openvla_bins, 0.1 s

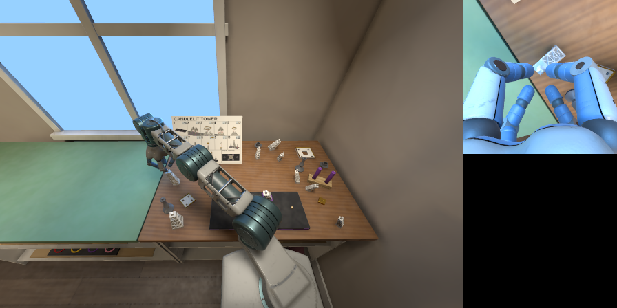R -350 60 807, -3 69 73, 31 70 -65, 32, tips 0 -25 157, 25 0 157, 0 25 158, -26 0 157. Base. Head 0 45. Camera 754, 0 -71 -71

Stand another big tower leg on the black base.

128 128 128 129 128 126 50 128 128 128 128 128 128 128 128 128 128 128 128 128 128 128 128 128
